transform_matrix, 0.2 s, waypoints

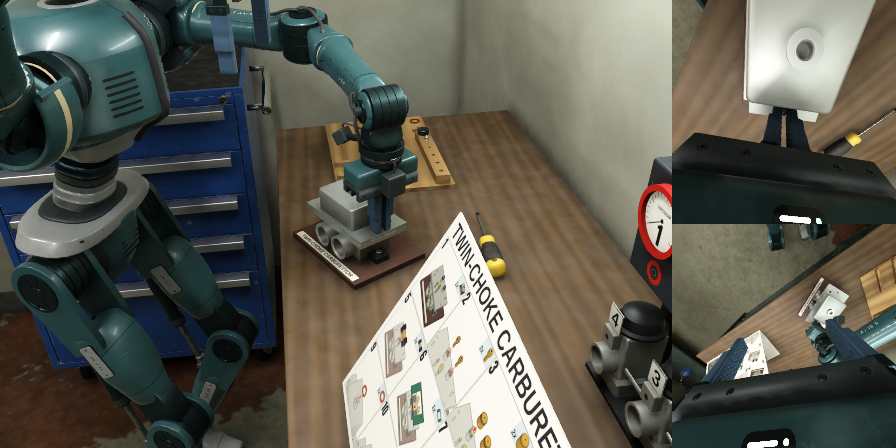R 389 -147 411, 0 0 -100, 0 100 0, 110. L 538 -38 89, -4 5 -100, 69 73 1, 8. Base. Camera 738 -925 674, -25 80 -54, 96 26 -5
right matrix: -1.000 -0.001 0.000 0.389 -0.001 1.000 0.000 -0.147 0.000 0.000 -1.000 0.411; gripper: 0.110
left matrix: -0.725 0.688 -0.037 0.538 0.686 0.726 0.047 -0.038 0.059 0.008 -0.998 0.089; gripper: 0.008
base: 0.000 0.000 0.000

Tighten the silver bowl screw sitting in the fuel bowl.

right matrix: -1.000 -0.001 0.000 0.390 -0.001 1.000 0.000 -0.148 0.000 0.000 -1.000 0.411
left matrix: -0.726 0.687 -0.029 0.540 0.686 0.726 0.050 -0.038 0.055 0.016 -0.998 0.088; gripper: 0.023
